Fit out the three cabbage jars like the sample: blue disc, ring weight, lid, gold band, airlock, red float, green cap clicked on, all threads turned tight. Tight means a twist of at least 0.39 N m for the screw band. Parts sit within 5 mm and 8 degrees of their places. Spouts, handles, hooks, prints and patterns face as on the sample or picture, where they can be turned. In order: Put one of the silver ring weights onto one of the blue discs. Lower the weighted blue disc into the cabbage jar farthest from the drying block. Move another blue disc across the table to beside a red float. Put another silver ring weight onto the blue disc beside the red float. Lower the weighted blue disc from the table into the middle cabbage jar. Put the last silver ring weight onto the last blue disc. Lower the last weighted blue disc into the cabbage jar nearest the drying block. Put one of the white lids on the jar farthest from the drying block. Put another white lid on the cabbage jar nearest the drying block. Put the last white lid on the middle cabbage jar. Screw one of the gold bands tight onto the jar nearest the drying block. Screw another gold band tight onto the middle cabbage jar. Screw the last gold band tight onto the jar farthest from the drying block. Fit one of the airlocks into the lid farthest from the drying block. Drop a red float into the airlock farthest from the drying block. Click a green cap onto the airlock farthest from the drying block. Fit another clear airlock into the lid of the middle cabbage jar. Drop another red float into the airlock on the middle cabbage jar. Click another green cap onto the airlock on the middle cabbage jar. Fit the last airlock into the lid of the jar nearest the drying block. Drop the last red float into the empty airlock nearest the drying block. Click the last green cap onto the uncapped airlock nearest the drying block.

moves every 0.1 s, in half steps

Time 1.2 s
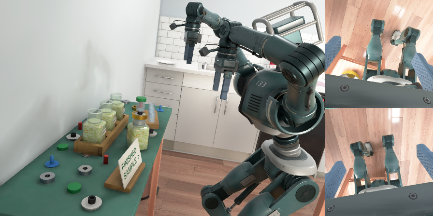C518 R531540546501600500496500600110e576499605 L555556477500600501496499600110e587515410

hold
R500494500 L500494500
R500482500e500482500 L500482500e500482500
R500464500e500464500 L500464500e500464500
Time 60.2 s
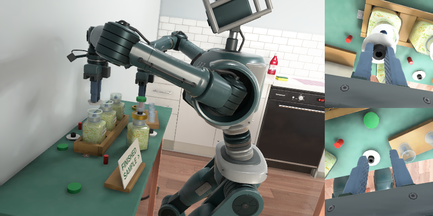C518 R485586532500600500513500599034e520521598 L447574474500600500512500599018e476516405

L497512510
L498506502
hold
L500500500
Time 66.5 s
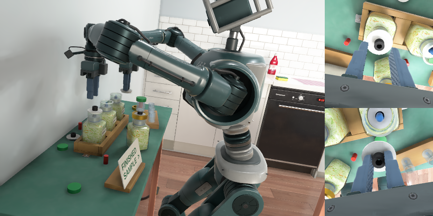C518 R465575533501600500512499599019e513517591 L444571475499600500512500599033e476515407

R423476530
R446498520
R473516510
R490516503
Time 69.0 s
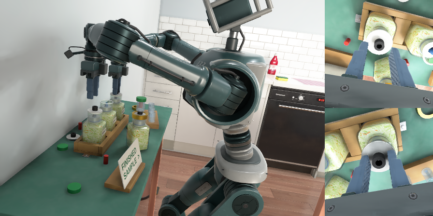C518 R456583537501600501512499599028e509521589 L444571475499600500512500599033e476515407

R502474502 L489494507
R504458506 L477506518
R505454518500502500540 L464528527500502502500
R512470547500506500540e534490525 L451552534500502504500
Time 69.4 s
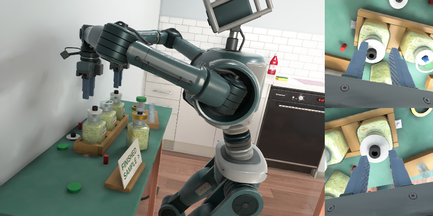C518 R456575540501600501513499599036e511519590 L438574479498600500513500599033e474516411

R522492576500508500540e553502542 L447568538502500506500
R531514595498510500534e564518553 L449578538502500506500
R532526601498512500500e568528553 L451582534502500506500
R532536601500512500500e567532547 L458588531
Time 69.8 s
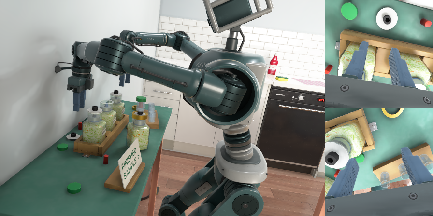C518 R462578559500600500521500598072e523522600 L427590486495600501512500599033e471525422

R531542599502512500500e563532539 L464590525500500504500
R531546595500510500500 L472584520
R531548595500510500500 L483574513
R531554593500512498500 L491554507502500502500
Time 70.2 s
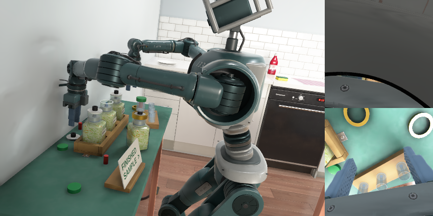C518 R469588579500600500528500596074e537529608 L423607490494600500513501599033e470536430

R529558588502512500500 L496534502
R526564584502510500500 L498514500
R524568580500508500500 L500504500
R521574566500508500500
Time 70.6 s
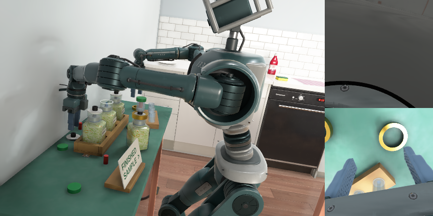C518 R474601597500600499535500594074e546536611 L422610490493600501513500599033e470539431

R516572549500506500500
R508556529
R503536514
R500518504
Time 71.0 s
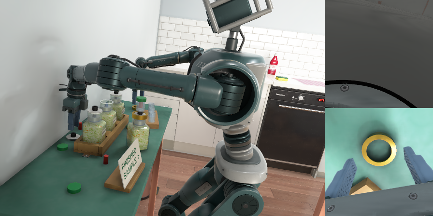C518 R476612602501600499537500593074e548539612 L422610490493600501513500599033e470539431

hold
R500500498
hold
R500498500500502500500 L500502500
L500510500
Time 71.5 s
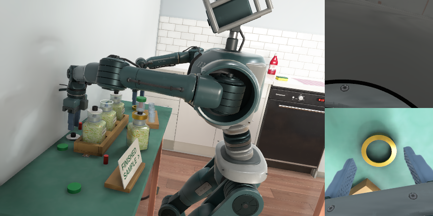C518 R476612602500600500537500593074e548539612 L422610490493600501513500599033e470539431

R500500500 L500522500
L500536500
L500542500
L500532502
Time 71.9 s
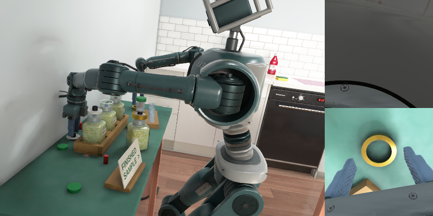C518 R476612602500600500537500593074e548539612 L422617490493600501513500599033e470543432

L498516500500500502500
L500506500
hold
hold
L500500500500500500481
